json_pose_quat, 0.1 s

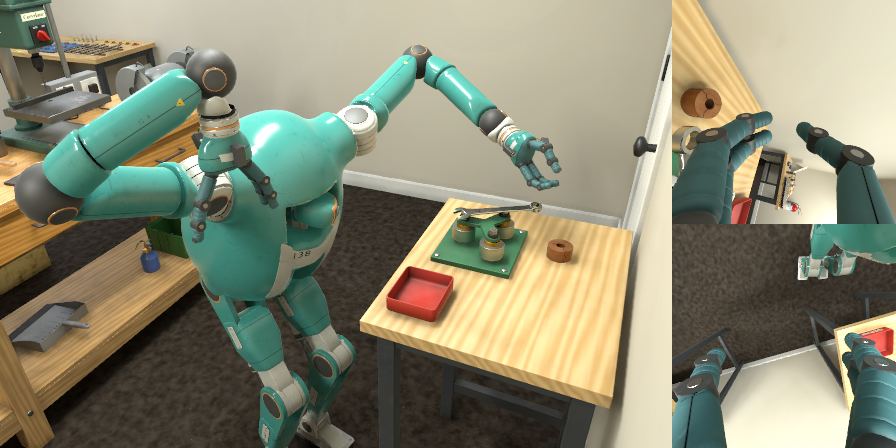R 280 -299 1161, 0 0 -100, 0 100 0, 126, tips 0 -75 146, 12 74 147, -12 74 147. L 528 404 1037, 88 -41 -24, 20 -14 97, 26, tips 0 22 146, 12 -21 146, -12 -21 147. Base. Camera 957 -749 1591, -61 62 -50, 73 68 -5
{"right": {"position": [0.280, -0.299, 1.161], "rotation": [0.001, 0.000, 1.000, 0.001], "gripper": 0.126, "thumb": [0.000, -0.075, 0.146], "index": [0.012, 0.074, 0.147], "middle": [-0.012, 0.074, 0.147]}, "left": {"position": [0.528, 0.404, 1.037], "rotation": [0.512, 0.671, 0.412, 0.343], "gripper": 0.026, "thumb": [0.000, 0.022, 0.146], "index": [0.012, -0.021, 0.146], "middle": [-0.012, -0.021, 0.147]}, "base": [0.000, 0.000, 0.000]}

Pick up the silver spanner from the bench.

{"right": {"position": [0.280, -0.300, 1.161]}, "left": {"position": [0.504, 0.424, 1.037], "rotation": [0.537, 0.659, 0.399, 0.343], "middle": [-0.012, -0.021, 0.146]}}
